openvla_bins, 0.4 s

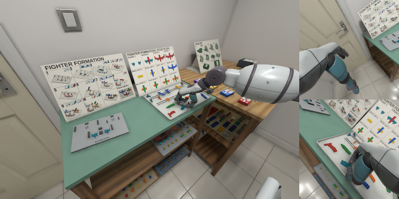R 215 43 702, 2 82 57, -83 -31 47, 2, tips 24 43 133, 27 75 135, 8 55 93. L -489 152 138, 0 81 58, 55 49 -68, 119, tips 22 14 152, 30 -130 154, 6 -130 154. Base. Head -34 36. Camera 448, 0 -81 -58

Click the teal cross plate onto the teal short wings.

128 128 128 128 128 128 0 129 129 127 129 126 127 128 127 125 128 128 128 128 128 128 255 128 128 128 128 128 128 128 128 128 128 128 128 128 128
